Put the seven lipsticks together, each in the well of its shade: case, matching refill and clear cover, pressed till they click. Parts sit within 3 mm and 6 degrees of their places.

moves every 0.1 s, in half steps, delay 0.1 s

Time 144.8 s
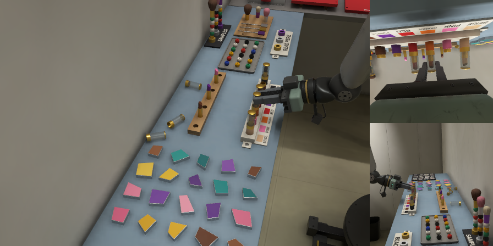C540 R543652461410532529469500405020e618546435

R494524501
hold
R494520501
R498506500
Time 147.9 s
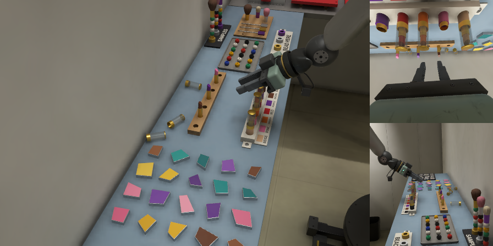C540 R527642461427565520477505403030e628536439

R435514498490488453500
R435516496490486453495
R438518499489488455500
R444518499490490461500
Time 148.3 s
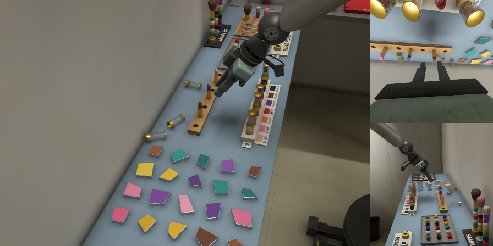C540 R513645461453588509488504401025e614550438

R456518499492490469500
R470516497493492479500
R484516500496496491500
R496516499
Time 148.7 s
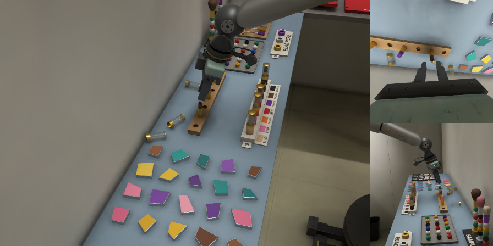C540 R504649461472596502495500400025e604564443

R500510498500500500500
R500504498
hold
hold
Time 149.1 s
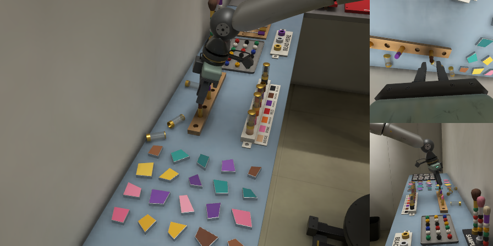C540 R504651460472596501495500400025e604564443

hold
R500524500
R498546500
R498546500
R500528500
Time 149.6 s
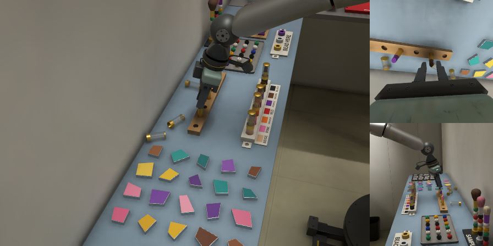C540 R504658460473596501495500400025e602568443

R502516500
R500508500
R500504502
hold
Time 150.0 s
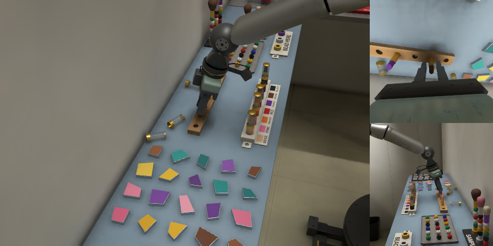C540 R504661460472596501495500400025e602569443

R500500500
R500500500500500500475
R500500500
hold
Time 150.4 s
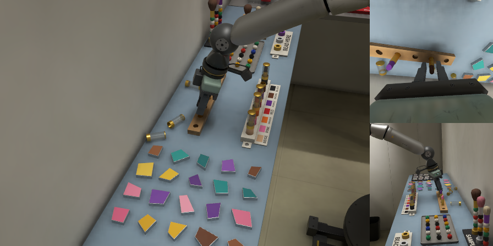C540 R504661460472596501495500400013e602569443

hold
hold
hold
R500472500
R507448504
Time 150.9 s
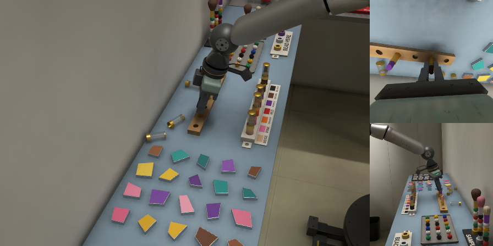C540 R504659460472596501495500400012e602568443

R541448525
R578466547
R595474559
R597480560
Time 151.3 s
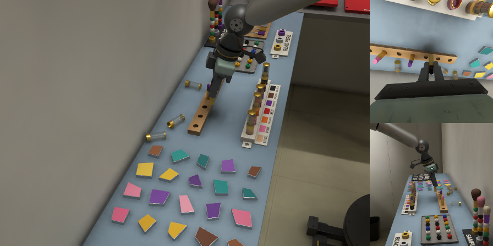C540 R518650469472596501495500400012e612551447

R597484560
R599486560
R599488558e554448528
R595490557e552454526
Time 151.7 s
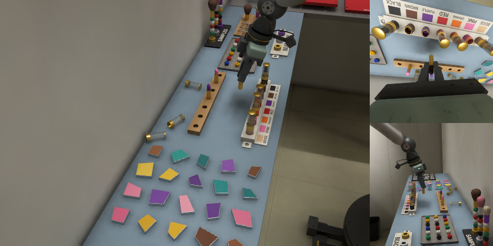C540 R540647482472596501495500400012e624537454

R580498550e542466527
R561504538
R532510519
R510514506
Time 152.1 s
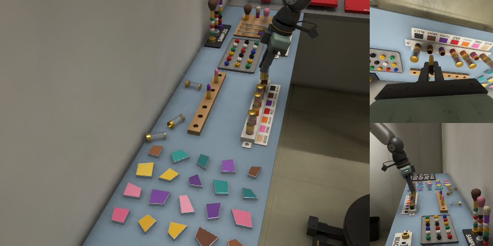C540 R553648491472596501495500400012e631532459

R500512500
hold
hold
R498500500
hold
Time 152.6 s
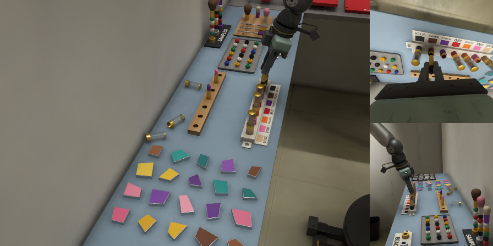C540 R553649491472596501495500400012e630533459

hold
hold
R500506500
R500512500
R500522502
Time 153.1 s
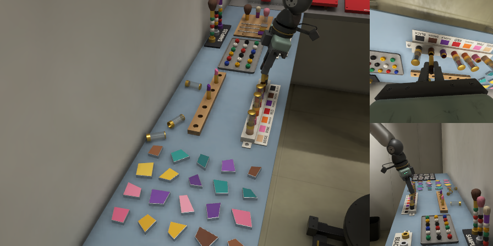C540 R553649491472596502495500400012e630533459

R500530500
R500530500
R500522500
R500512500
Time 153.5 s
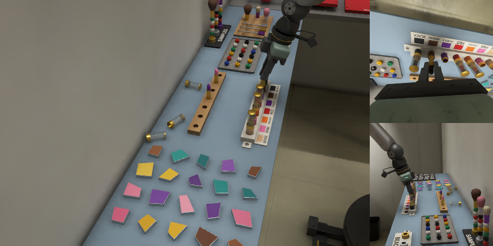C540 R553655491472596501495500400012e627536461

R500506500
R500502500
hold
hold
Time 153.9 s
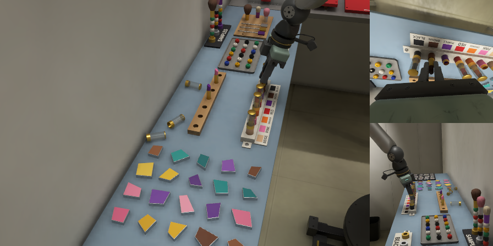C540 R553657491472596501495500400012e626536461

R500500500502500500510
R500500500502500500506
hold
hold
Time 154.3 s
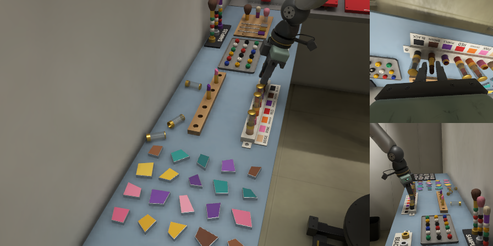C540 R553657491473596502495501400018e626536460

R500494500497500486500
R501484498497500462500
R501482498497500455500
R502488500499500469500
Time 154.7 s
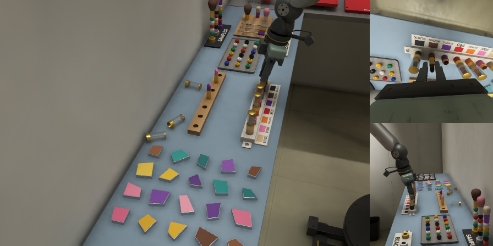C540 R553654490494600500495500400018e621541456

R503494503500500485500
hold
R498500500500500500493
hold
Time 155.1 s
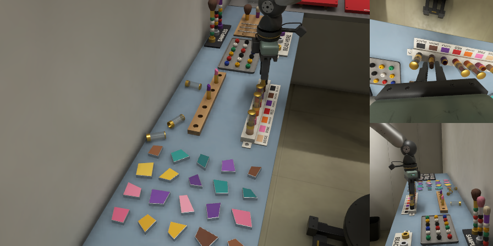C540 R554653491500600500495500400016e619543455

hold
hold
R500506500
R500514500
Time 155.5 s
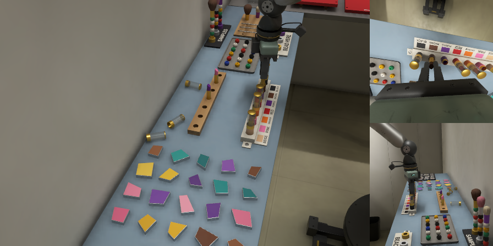C540 R554653491500600500495500400011e619543455

R500520500
R502526500
R502532500
R502536500
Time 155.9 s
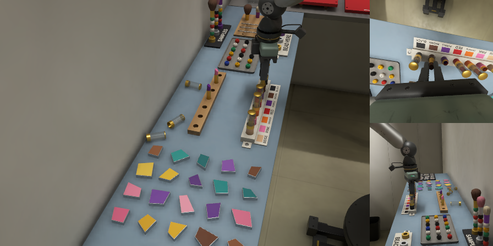C540 R553655491499600500495500400012e618543456

R502536500
hold
R502538500
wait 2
R502516500
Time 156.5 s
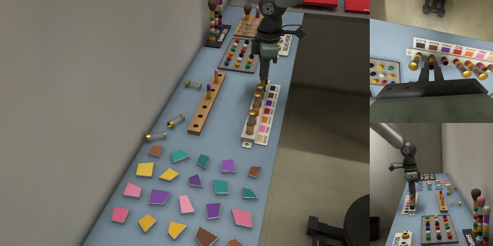C540 R553655491499600500495500400012e618543456

R502498500
R502494500
R500492500500500500510
hold
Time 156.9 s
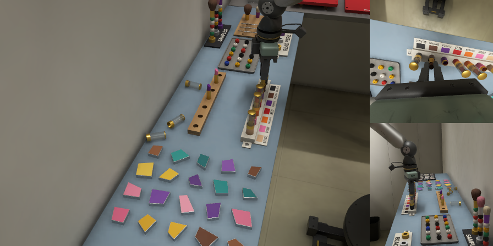C540 R554654491500600500495500400021e619543456

hold
hold
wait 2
R500470500500502500500
R490444494499510502500e519482487
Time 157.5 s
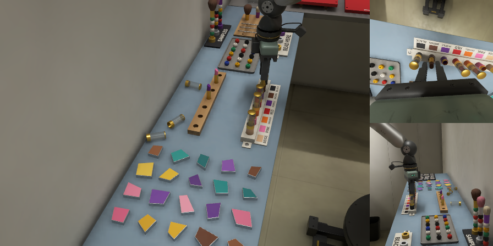C540 R554653491500600500495500400021e620542455

R458454473497544511500
R424482451492578518500
R407498443486594520500
R407506443482598519500
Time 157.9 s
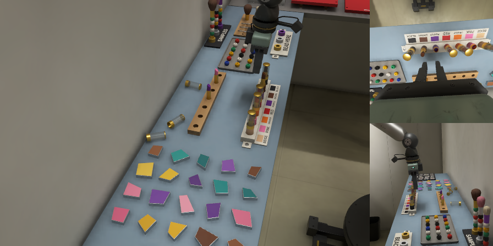C540 R542645483490599498455493411021e618544449

R407514441478598520500
R407516441474596519500
R405516441469594518500e468548461
R405518441466594519500
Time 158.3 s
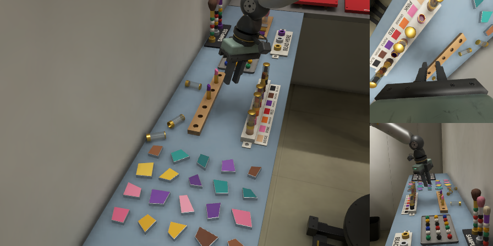C540 R521647470473596494410473467021e611553441

R407520441461592518500
R407522443457590517511
R405522441454590516500
R405522441450588515500
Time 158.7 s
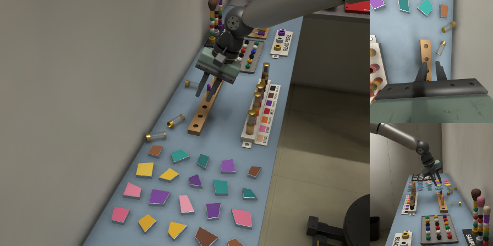C540 R501652457456589490417464542032e604566434

R405524443444584514500
R410526444443580512500
R422526453449566511500
R441524463459550510500
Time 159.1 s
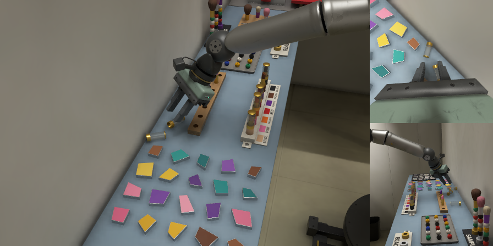C540 R481657444442581487462487592032e598583433

R467522483477528506500
R488518495
R499510502
hold
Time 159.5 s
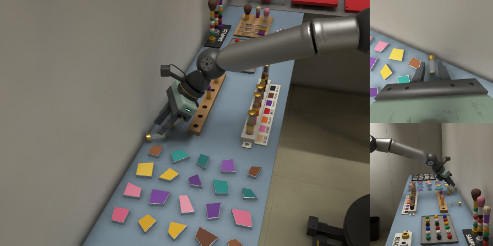C540 R475661441437577487479500598032e596589433

hold
hold
R500502500
hold
hold
